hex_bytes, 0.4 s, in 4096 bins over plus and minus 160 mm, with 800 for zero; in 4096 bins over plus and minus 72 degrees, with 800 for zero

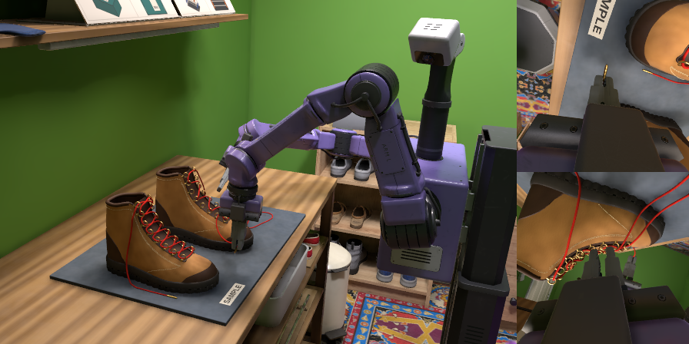R -77 536 1354, -36 57 -73, 88 47 -7, 12. L -29 581 1114, -6 100 -2, -98 -6 18, 3. Base. Camera 671, 1 34 94, 100 -4 0

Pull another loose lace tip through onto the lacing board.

800800800800800800DF07F884B6E87A4811BEBFFD800800800
